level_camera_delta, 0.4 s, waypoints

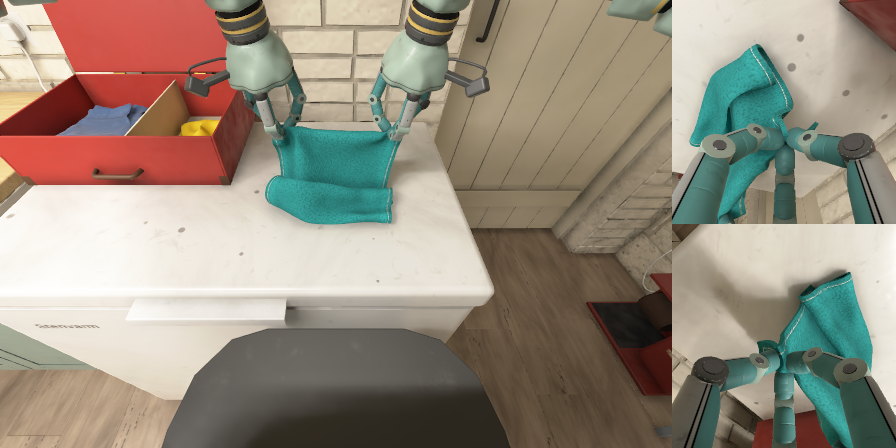R 96 258 447, -13 98 17, -86 -2 -51, 5, tips 0 -12 144, 9 5 142, -8 5 143. L -92 258 447, 13 98 16, -86 3 50, 4, tips 0 11 143, 8 -4 142, -10 -5 144. Base. Head 0 48. Camera 400, 0 75 66, 100 0 0

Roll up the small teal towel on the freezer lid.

R500452509502500501507t500520488i477487482m524486481 L498448509509500498508t500482489i477513483m525513481 B500500500
